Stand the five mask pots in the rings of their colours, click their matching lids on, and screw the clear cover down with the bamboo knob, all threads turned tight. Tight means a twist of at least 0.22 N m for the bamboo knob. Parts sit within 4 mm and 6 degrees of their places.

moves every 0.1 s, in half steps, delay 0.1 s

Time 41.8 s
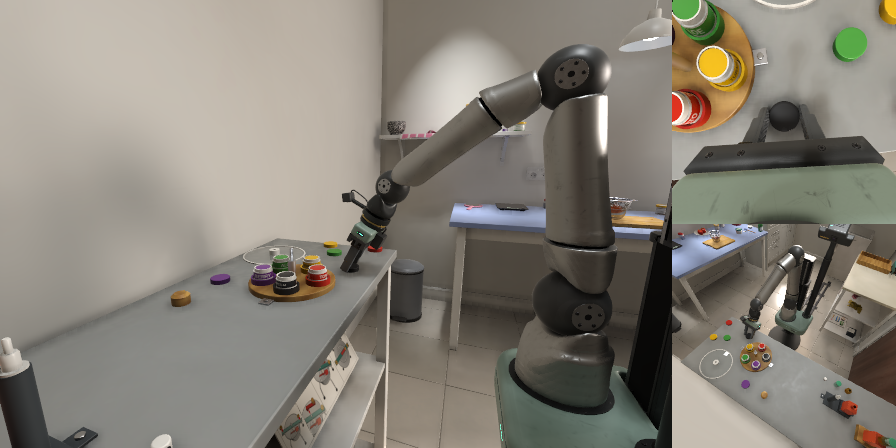C512 R508568448458588521544500590043e597470391

R485456478500496500500
R470452460500494500500
R458454444500492500500
R446458433500490500500
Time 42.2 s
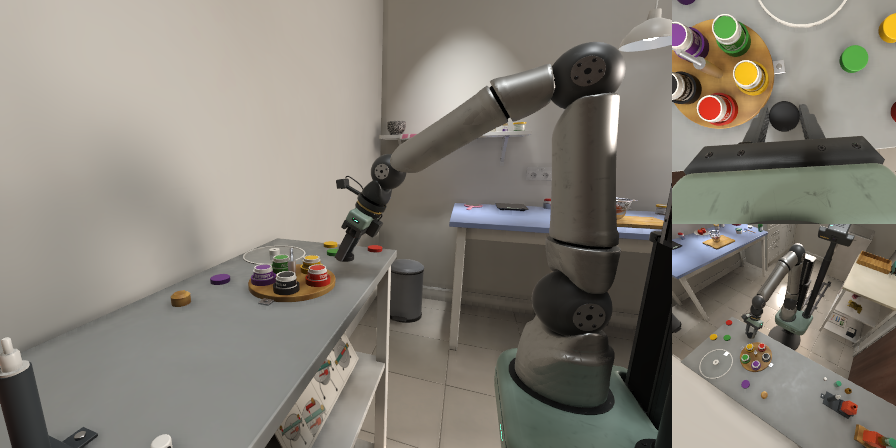C512 R502558439457588519540500592043e601470390

R438468429500490500500
R434478430498488501500
R431486430498488501500
R429492431500488500500
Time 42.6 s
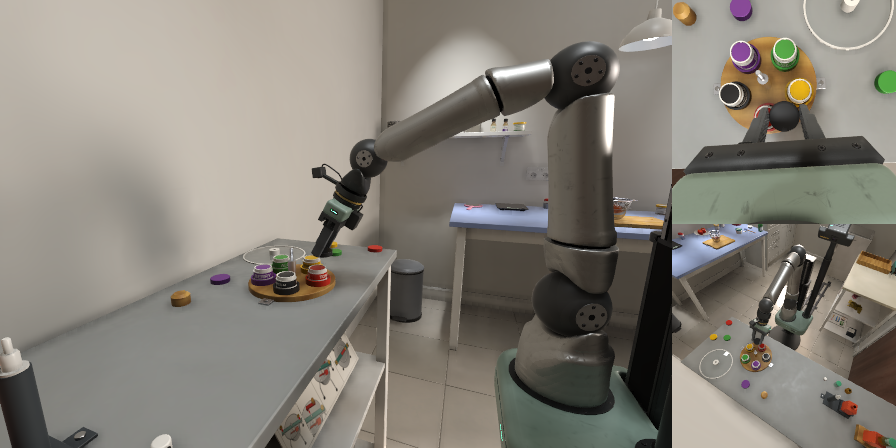C512 R487552424455588515532500595043e595470389

R432496434500490500500
R440500441500492500500
R457506455500494500500e465508485
R473510473
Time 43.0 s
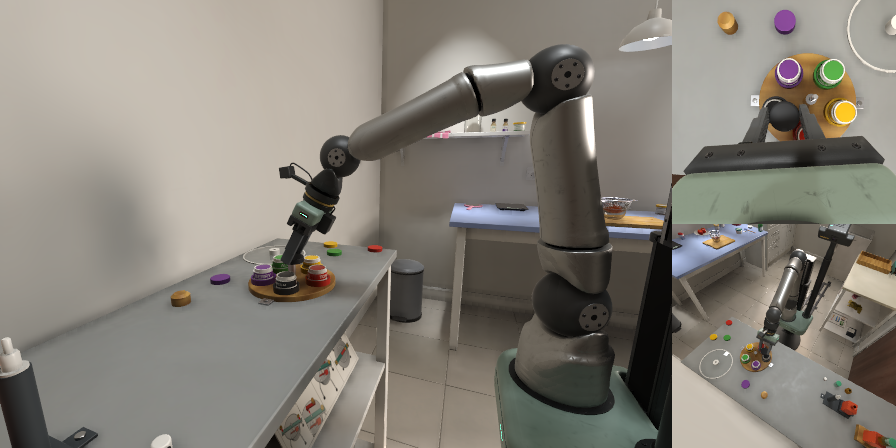C512 R474553411455588513526499596043e585472386

R487506487
R496502498
hold
hold
R501514502
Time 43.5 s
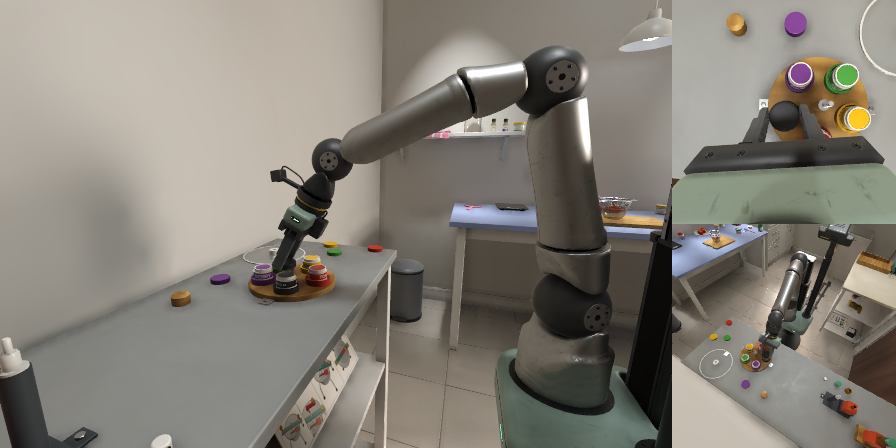C512 R473554410455588512526500597043e583472385

R501526502
R500528500
R500524500
R500526500
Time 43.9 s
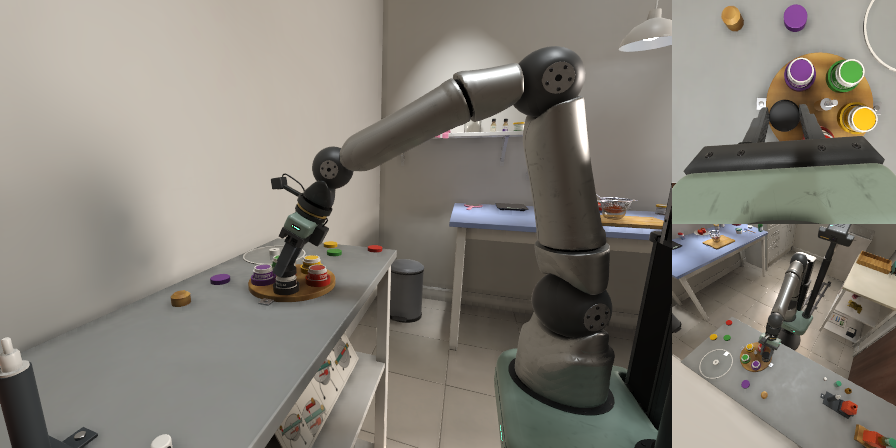C512 R473558410455588512526500597043e581473385

R500528500
R503530500
hold
hold
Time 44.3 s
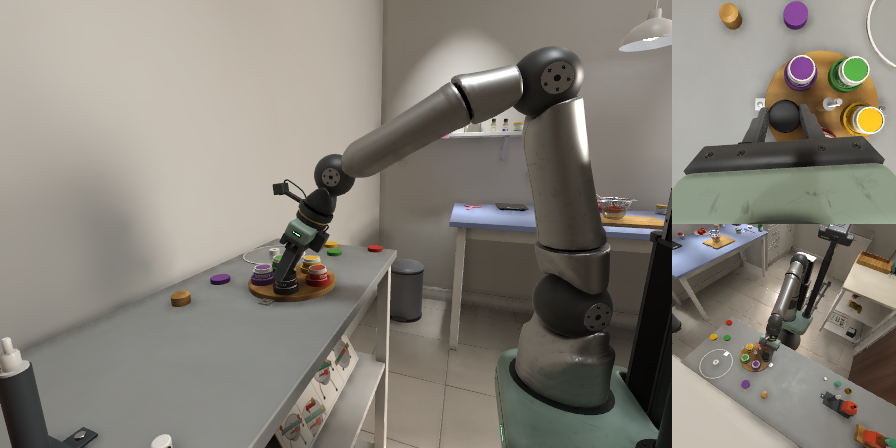C512 R473560410453587513526500597044e581473385

hold
R500508500
R500496500
R500490500
R500490500
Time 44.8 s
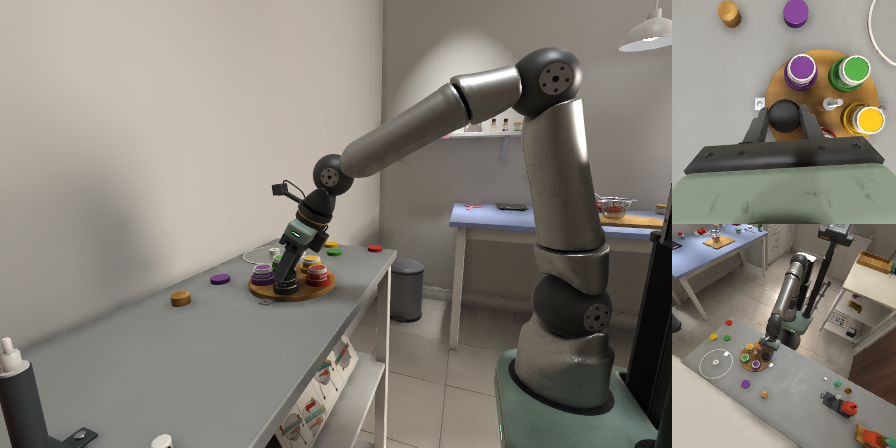C512 R473560410455588512526500597043e581473385

hold
hold
hold
R500504500
R500510500500500500516
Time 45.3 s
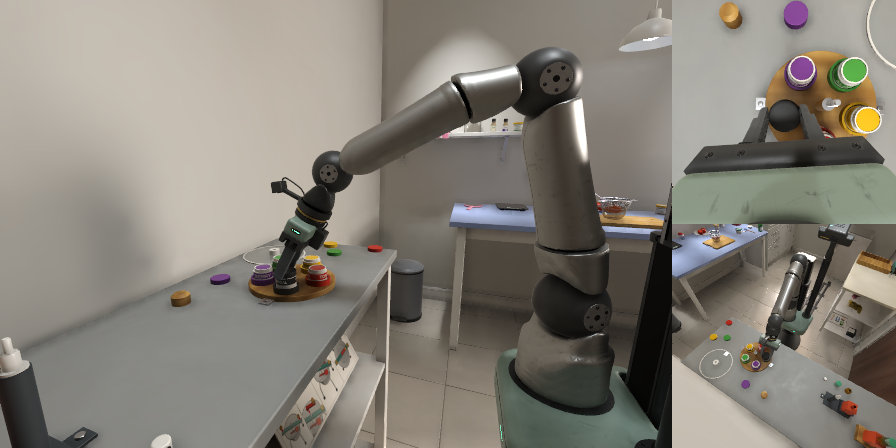C512 R473559410455588512526500597043e581473385

hold
hold
hold
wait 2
R498484501
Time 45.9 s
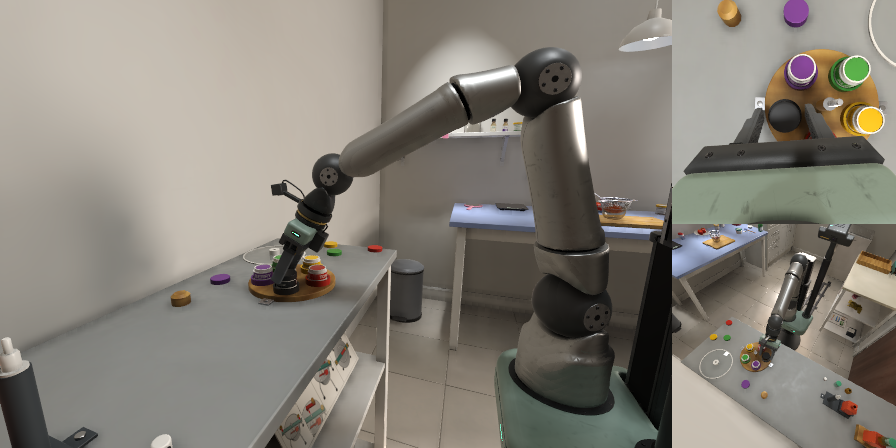C512 R473560410455588512526500597059e581473385

R493466503
R469466512500500503500
R439478520
R417492531500498503500
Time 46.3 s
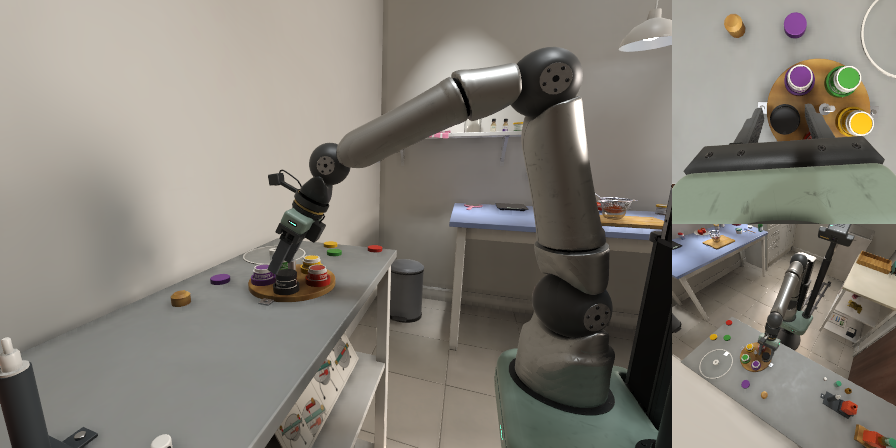C512 R468554412454588512526500597059e577474386

R408500538501498504500
R404512546502498506500
R407520547502498506500
R413526549502500506500
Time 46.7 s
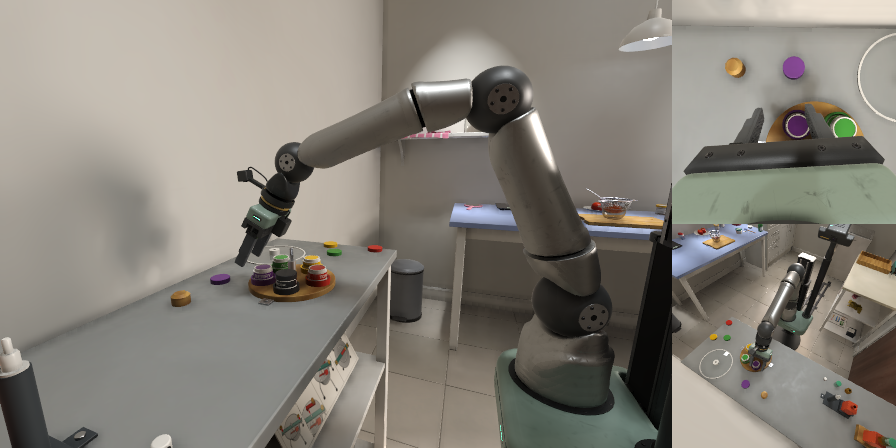C512 R447555421451586512524500597059e558483389

R423526544502500506500
R441524532
R464520519500500503500
R483510508500500503500
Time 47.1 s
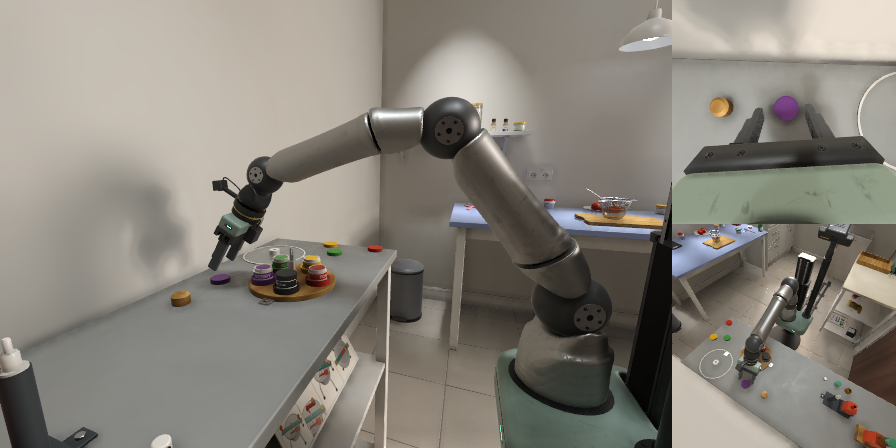C512 R433561429449585513524500597059e546491393

hold
hold
hold
R499518498
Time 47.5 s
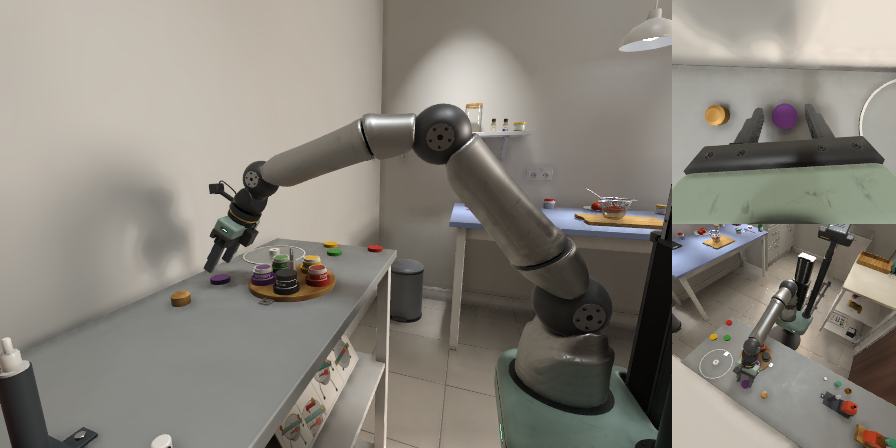C512 R431561430448585513524500597059e545491394

R499536498
R500538500
R502528499
R500518500
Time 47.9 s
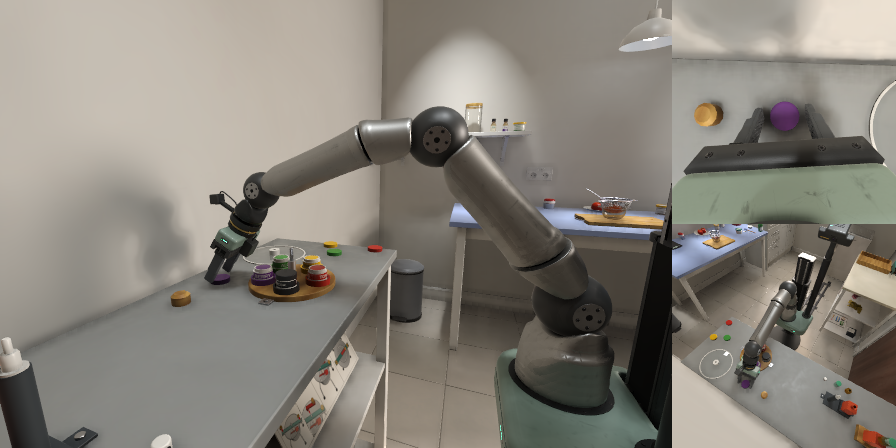C512 R431569430448585513524500597059e544493394

hold
hold
R500500500500500500477
hold
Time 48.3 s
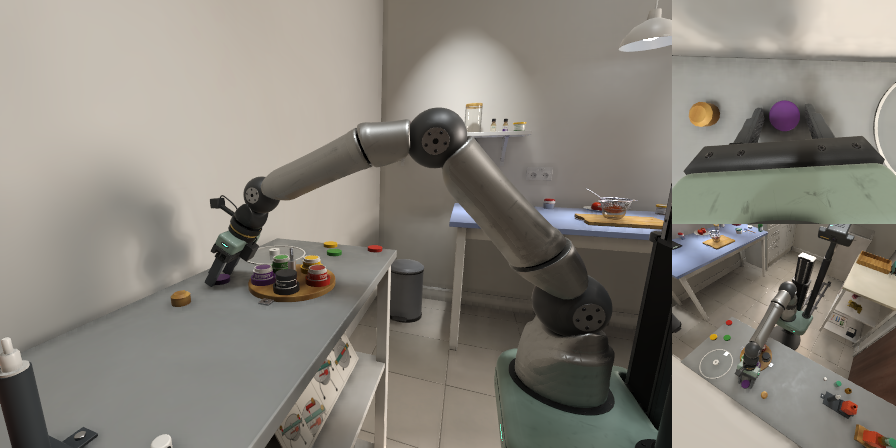C512 R431569430448585513524500597043e543493394

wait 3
R500500500500500500490
hold
hold
R503484500
R507466499
R525454493
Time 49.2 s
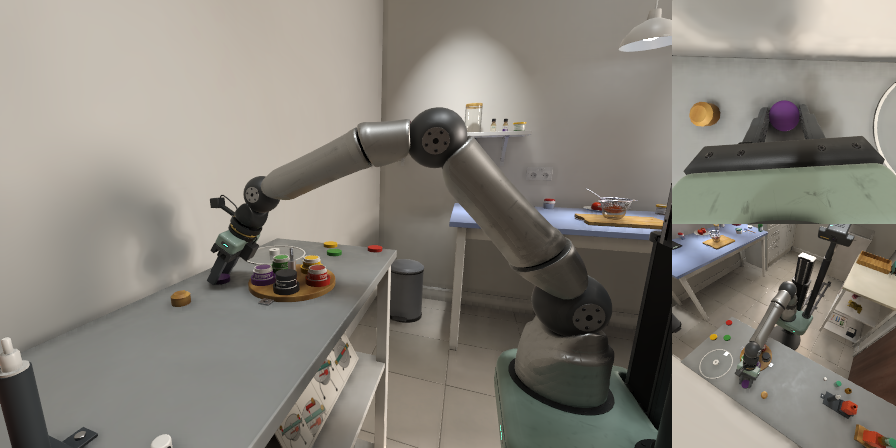C512 R432567430448585513524500597043e545492394

R546450487
R566448483
R577452482
R581466479
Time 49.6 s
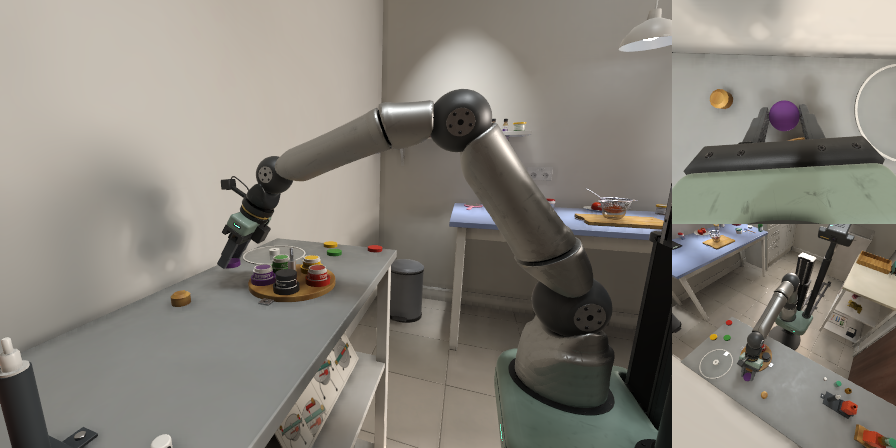C512 R443556427448584513524500597043e559482391

R575484478
R556498483
R536506487
R515506493
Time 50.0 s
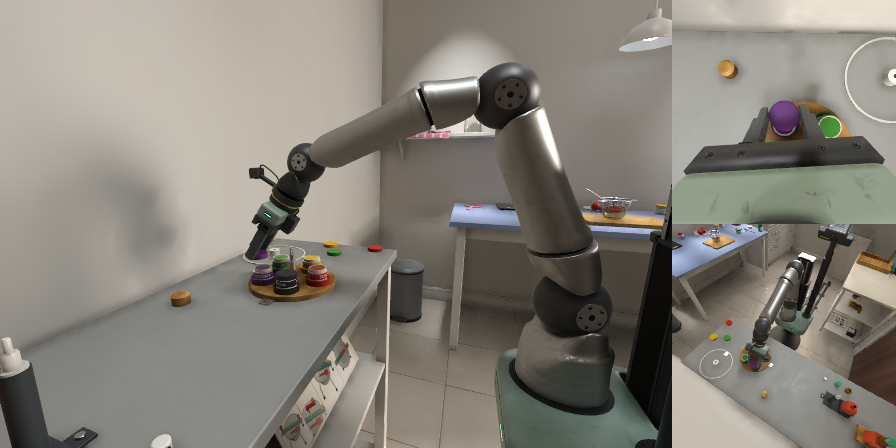C512 R457553422448584513524500597043e571476389

hold
hold
hold
hold
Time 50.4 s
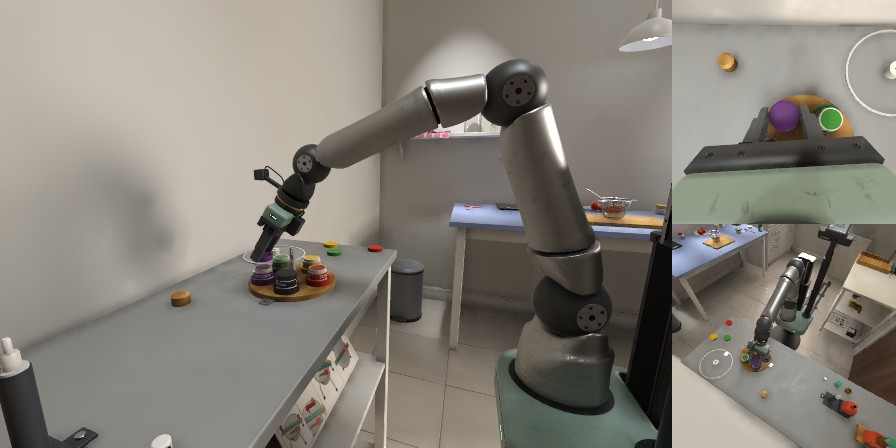C512 R458553422448585513524500597043e571476389

R500514500
R500528500
R500528500
R500522500
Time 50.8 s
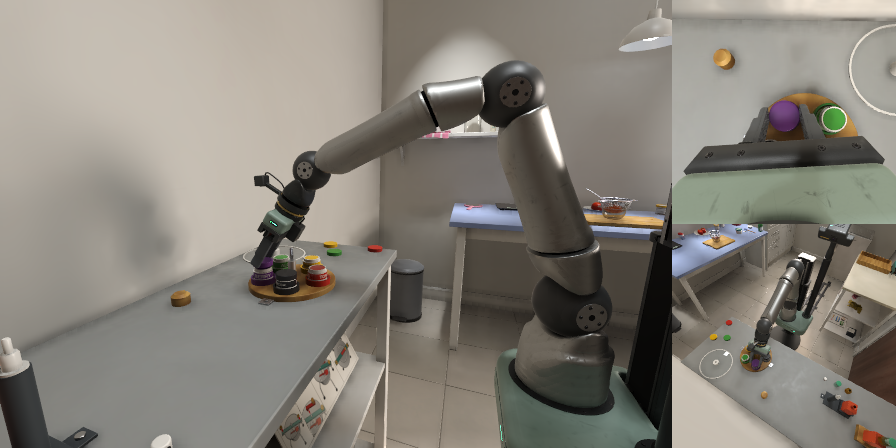C512 R458558422448585513524500597043e570477389

R500526500
R500530500
R502528499
hold
